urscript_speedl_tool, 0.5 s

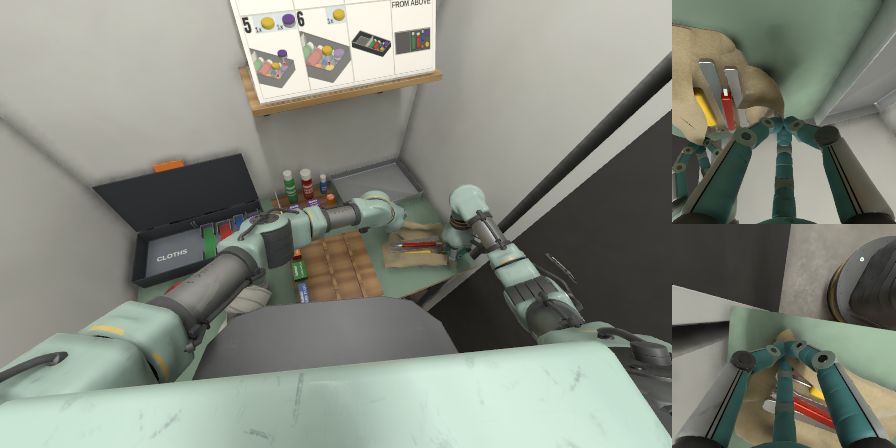R 387 696 349, 18 95 -24, -98 19 -1, 0, tips 0 -5 148, 6 3 148, -7 6 150. L 210 651 465, 48 78 40, -71 7 70, 0, tips 0 8 148, 6 -5 149, -3 -1 147. Base. Head -5 55. Camera 1531, 0 82 57, 100 0 0

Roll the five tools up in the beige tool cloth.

speedl(in_tool([-0.035, -0.003, -0.037, -0.01, -0.08, 0.05]), a=5) # right
rq_move(193) # right
set_thumb([0.000, 0.000, 0.000]) # right
set_index([0.000, 0.000, 0.000]) # right
set_middle([0.000, 0.000, 0.000]) # right
speedl(in_tool([0.000, 0.000, 0.000, 0.00, 0.00, 0.00]), a=5) # left
rq_move(192) # left
set_thumb([0.000, 0.000, 0.000]) # left
set_index([0.000, 0.000, 0.000]) # left
set_middle([0.000, 0.000, 0.000]) # left
set_base([0.000, 0.000, 0.000])
set_head([0.00, 0.00])
